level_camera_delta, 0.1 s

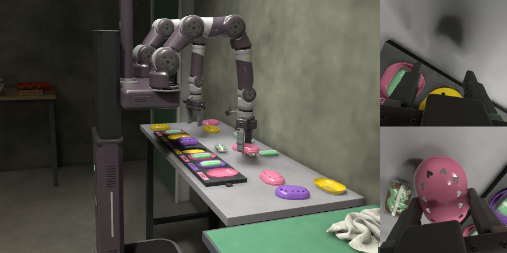R 242 442 1521, 1 100 0, -52 1 -85, 72. L 36 441 1932, 0 100 1, 69 1 -72, 66. Base. Camera 520, 1 23 97, 100 -3 0

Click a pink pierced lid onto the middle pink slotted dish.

R448501504500474501497 L556500499500478500500 B500500500
